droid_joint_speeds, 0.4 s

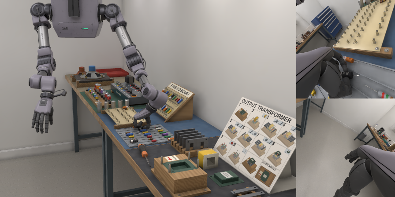R joints 26 -12 61 164 51 -172, 621 -38 901, 0 -1 -100, 100 0 0, 96, tips 15 -12 123, 26 105 124, 5 106 125, -16 106 122, -40 102 103. L joints 23 25 46 55 -93 -125, 398 415 810, 0 0 -100, 23 97 0, 6, tips 15 -29 109, 22 -57 110, 5 -43 74, -11 -40 66, -27 -38 60. Torso joints 606. Base. Camera 2290 503 1516, -96 -3 -27, -3 100 1

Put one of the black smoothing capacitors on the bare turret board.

[0.00, 0.00, 0.00, 0.00, 0.00, 0.00, 0.00, 0.000, 0.000, 0.000, 0.000, 0.000, 0.000, 0.000, 0.000, 0.000, 0.000, 0.000, 0.000, 0.000, 0.000, 0.000, -0.01, 0.00, 0.02, 0.01, -0.01, 0.01, 1.00, 0.002, -0.012, -0.006, 0.002, 0.011, -0.009, 0.000, 0.002, -0.006, 0.000, 0.000, -0.010, 0.000, 0.000, -0.009, 0.000, 0.000, 0.000, 0.000]
